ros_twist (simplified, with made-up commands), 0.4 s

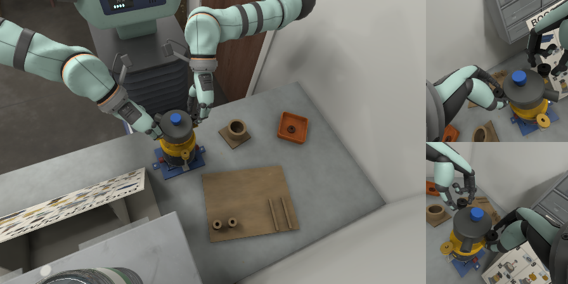R 493 -73 237, -10 31 -94, 95 31 0, 18, tips 11 17 105, 13 59 105, 5 36 62. L 487 31 237, 3 -33 -94, -100 -8 0, 16, tips 12 -20 104, 13 -60 105, 6 -37 62. Base. Camera 803 -100 760, -38 25 -89, 40 91 8

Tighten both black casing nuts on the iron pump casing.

right_twist: {linear: {x: -0.004, y: -0.003, z: 0.000}, angular: {x: -0.02, y: 0.00, z: 0.02}}
right_gripper: {position: 0.015}
right_thumb: {thumb_x: -0.006, thumb_y: -0.003, thumb_z: 0.001}
right_index: {index_x: 0.000, index_y: 0.000, index_z: 0.000}
right_middle: {middle_x: 0.000, middle_y: 0.000, middle_z: 0.000}
left_twist: {linear: {x: 0.003, y: 0.005, z: 0.002}, angular: {x: 0.00, y: 0.00, z: 0.00}}
left_gripper: {position: 0.016}
left_thumb: {thumb_x: 0.000, thumb_y: 0.000, thumb_z: 0.000}
left_index: {index_x: -0.001, index_y: -0.005, index_z: 0.000}
left_middle: {middle_x: 0.000, middle_y: 0.000, middle_z: 0.000}
cmd_vel: {linear: {x: 0.000, y: 0.000}, angular: {z: 0.002}}
